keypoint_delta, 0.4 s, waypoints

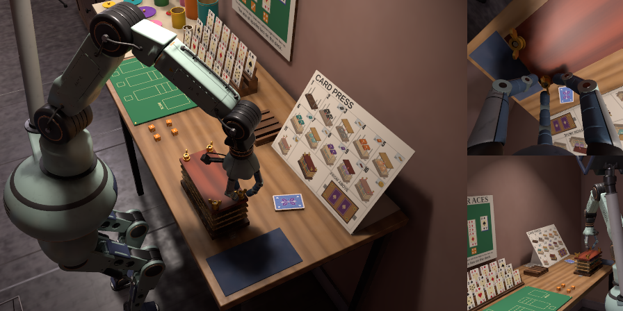R 18 935 800, 0 100 0, 58 0 82, 29, tips 0 -22 147, 20 11 147, -20 11 147. Base. Camera 1079, 0 71 71, 100 0 0

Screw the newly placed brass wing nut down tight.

R500502500511500508489500492t500509500i494497500m503499500
